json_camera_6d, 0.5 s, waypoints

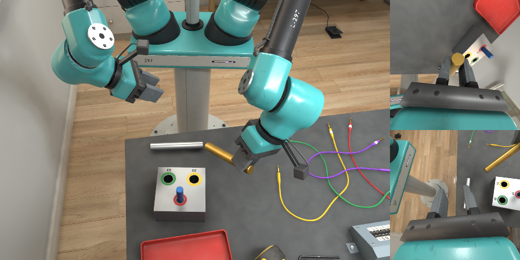R -101 -100 751, 74 22 63, 30 74 -60, 35. L 112 72 708, -42 65 64, -78 11 -62, 21. Camera 732, 0 -63 -77
{"right": {"position": [-0.101, -0.100, 0.751], "rotation": [0.602, -0.636, -0.484, 0.295, 0.740, -0.605], "gripper": 0.035}, "left": {"position": [0.112, 0.072, 0.708], "rotation": [0.470, 0.751, -0.464, -0.779, 0.106, -0.618], "gripper": 0.021}}

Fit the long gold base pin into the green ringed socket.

{"right": {"position": [-0.101, -0.100, 0.751], "rotation": [0.601, -0.636, -0.484, 0.295, 0.740, -0.605], "gripper": 0.034}, "left": {"position": [0.053, 0.052, 0.661], "rotation": [0.107, 0.544, -0.832, -0.873, -0.349, -0.341], "gripper": 0.000}}
